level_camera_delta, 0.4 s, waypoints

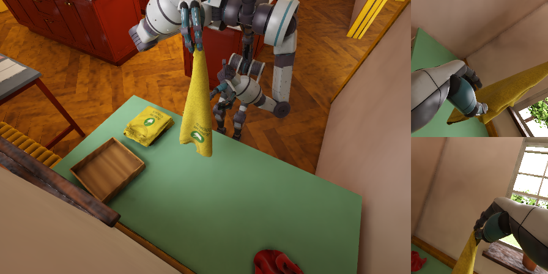R -18 326 570, 12 69 -71, -24 -67 -70, 0, tips 23 51 154, 32 68 156, 5 60 154. L 68 679 692, -69 0 -72, -72 0 69, 47, tips 21 -24 153, 30 -91 154, 6 -92 155. Base. Camera 974, 2 82 58, 100 -2 0

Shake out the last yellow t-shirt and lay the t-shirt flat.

R500500500t502527489i497482493m501492496 L500500500t500500500i500500500m500500500 B500500500
